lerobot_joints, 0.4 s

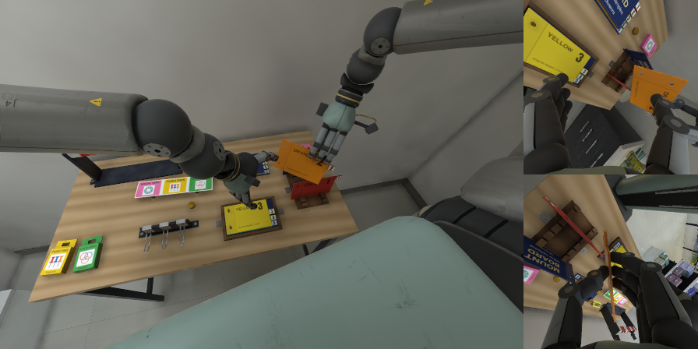R joints -32 122 21 113 -57 47 -1, 399 -315 225, -26 42 -87, -67 56 48, 0, tips 0 -10 145, 23 6 146, 0 6 146, -23 6 146. L joints 106 14 -103 124 -48 -12 -43, 396 -133 206, 18 -51 -84, 42 -73 53, 122, tips 0 71 145, 23 -69 147, 0 -69 147, -23 -69 147. Torso joints 760. Base. Head -22 55. Camera 122 -28 655, 53 -21 -82, -37 -93 0
{"right_j1.pos": -32.2, "right_j2.pos": 121.9, "right_j3.pos": 21.3, "right_j4.pos": 113.5, "right_j5.pos": -57.5, "right_j6.pos": 47.4, "right_j7.pos": -1.1, "right_grip.pos": 0, "right_thumb_x.pos": 0.0, "right_thumb_y.pos": -10.1, "right_thumb_z.pos": 144.9, "right_index_x.pos": 23.0, "right_index_y.pos": 6.2, "right_index_z.pos": 145.9, "right_middle_x.pos": 0.0, "right_middle_y.pos": 6.1, "right_middle_z.pos": 146.0, "right_ring_x.pos": -23.0, "right_ring_y.pos": 5.9, "right_ring_z.pos": 146.5, "left_j1.pos": 106.4, "left_j2.pos": 14.0, "left_j3.pos": -102.7, "left_j4.pos": 124.0, "left_j5.pos": -48.4, "left_j6.pos": -12.2, "left_j7.pos": -43.1, "left_grip.pos": 97, "left_thumb_x.pos": 0.0, "left_thumb_y.pos": 71.0, "left_thumb_z.pos": 144.9, "left_index_x.pos": 23.0, "left_index_y.pos": -68.6, "left_index_z.pos": 147.2, "left_middle_x.pos": 0.0, "left_middle_y.pos": -68.7, "left_middle_z.pos": 146.9, "left_ring_x.pos": -23.0, "left_ring_y.pos": -68.7, "left_ring_z.pos": 147.2, "t1.pos": 759.6, "forward.pos": 0.0, "left.pos": 0.0, "turn_left.pos": 0.0, "pan.pos": -21.7, "tilt.pos": 55.1}

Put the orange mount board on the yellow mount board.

{"right_j1.pos": -34.6, "right_j2.pos": 107.5, "right_j3.pos": 23.6, "right_j4.pos": 115.0, "right_j5.pos": -53.5, "right_j6.pos": 51.1, "right_j7.pos": 19.3, "right_grip.pos": 0, "right_thumb_x.pos": 0.0, "right_thumb_y.pos": 1.8, "right_thumb_z.pos": 139.5, "right_index_x.pos": 23.0, "right_index_y.pos": 1.5, "right_index_z.pos": 143.9, "right_middle_x.pos": 0.0, "right_middle_y.pos": 1.4, "right_middle_z.pos": 144.0, "right_ring_x.pos": -23.0, "right_ring_y.pos": 0.2, "right_ring_z.pos": 144.2, "left_j1.pos": 104.6, "left_j2.pos": 18.0, "left_j3.pos": -101.4, "left_j4.pos": 123.3, "left_j5.pos": -39.9, "left_j6.pos": -10.9, "left_j7.pos": -63.0, "left_grip.pos": 96, "left_thumb_x.pos": 0.0, "left_thumb_y.pos": 71.2, "left_thumb_z.pos": 145.0, "left_index_x.pos": 23.0, "left_index_y.pos": -68.5, "left_index_z.pos": 147.2, "left_middle_x.pos": 0.0, "left_middle_y.pos": -68.6, "left_middle_z.pos": 146.9, "left_ring_x.pos": -23.0, "left_ring_y.pos": -68.6, "left_ring_z.pos": 147.3, "t1.pos": 759.5, "forward.pos": -0.1, "left.pos": 0.0, "turn_left.pos": 0.0, "pan.pos": -21.7, "tilt.pos": 55.1}
